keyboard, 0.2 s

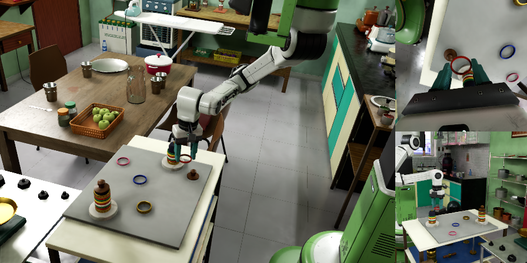R 15 706 992, -1 100 0, -94 -1 -34, 48. Base. Camera 817, 4 52 85, 100 -8 0

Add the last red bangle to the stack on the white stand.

> a19 r22 w34 x4
